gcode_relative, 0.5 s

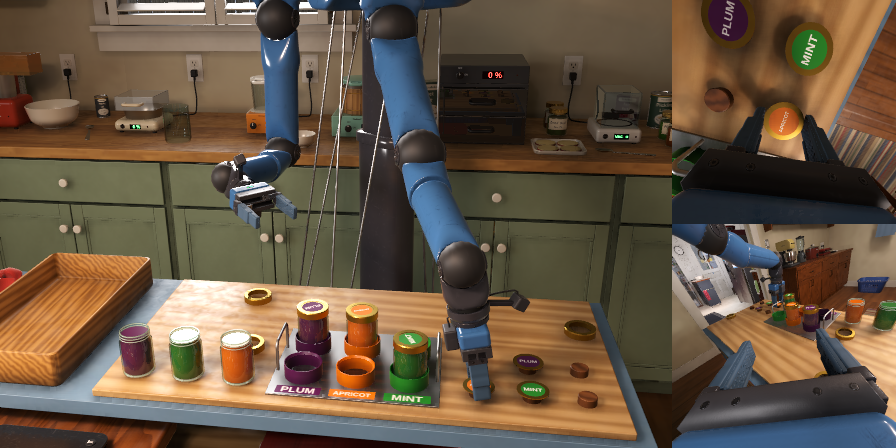R 383 157 184, 8 98 -17, 100 -8 0, 86. L 385 743 40, -13 11 -99, 67 75 0, 53. Base. Camera 1239 1386 731, -60 -71 -36, -76 65 -2

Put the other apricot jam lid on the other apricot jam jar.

T2 G91 G1 X0.3 Y-1.6 Z30.8 A0.3 B-1.3 C8.3 S42.1
